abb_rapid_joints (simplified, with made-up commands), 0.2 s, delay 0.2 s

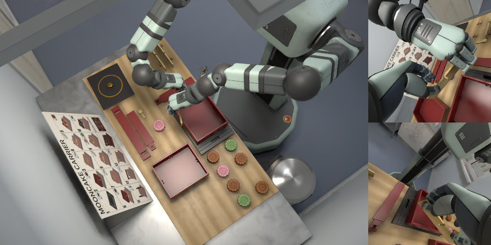R joints 117 5 5 67 -55 -78 -100, 481 -134 181, 0 0 -100, -88 47 0, 0, tips 14 36 104, 19 48 104, 4 47 102, -10 56 102. L joints 122 6 57 95 37 1 -34, 528 -56 208, 0 1 -100, -80 60 0, 20, tips 13 -24 105, 18 -56 105, 3 -56 105, -10 -56 102. Torso joints 817. Base. Camera 806 310 1351, -21 -26 -94, -72 69 -3
T_ROB_R: MoveAbsJ [117.3,4.6,4.5,67.3,-55.3,-77.8,-100.4], v10, fine, tool0;
T_ROB_R: g_MoveTo 0.0;
T_ROB_R: Set_thumb [13.9,35.7,103.7];
T_ROB_R: Set_index [18.5,48.4,103.8];
T_ROB_R: Set_middle [4.5,47.4,101.9];
T_ROB_R: Set_ring [-10.4,56.3,102.3];
T_ROB_L: MoveAbsJ [121.8,6.5,57.2,95.2,36.8,1.5,-34.2], v10, fine, tool0;
T_ROB_L: g_MoveTo 19.6;
T_ROB_L: Set_thumb [12.9,-23.5,104.7];
T_ROB_L: Set_index [17.9,-55.6,105.2];
T_ROB_L: Set_middle [3.3,-55.8,105.0];
T_ROB_L: Set_ring [-10.5,-56.0,102.0];
Set_torso [816.8];
Set_base [0.0,0.0,0.0];

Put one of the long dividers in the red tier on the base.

T_ROB_R: MoveAbsJ [115.2,4.7,10.1,63.1,-52.2,-79.8,-97.5], v150, fine, tool0;
T_ROB_R: g_MoveTo 0.3;
T_ROB_R: Set_thumb [14.7,53.5,95.6];
T_ROB_R: Set_index [18.0,40.8,101.0];
T_ROB_R: Set_middle [3.9,41.3,98.5];
T_ROB_R: Set_ring [-10.4,56.2,102.3];
T_ROB_L: MoveAbsJ [121.9,6.5,57.2,95.3,36.8,1.5,-34.2], v10, fine, tool0;
T_ROB_L: g_MoveTo 19.7;
T_ROB_L: Set_thumb [12.9,-23.8,104.5];
T_ROB_L: Set_index [17.8,-55.1,105.2];
T_ROB_L: Set_middle [3.3,-56.0,105.1];
T_ROB_L: Set_ring [-10.5,-56.3,102.1];
Set_base [0.1,-0.2,0.0];
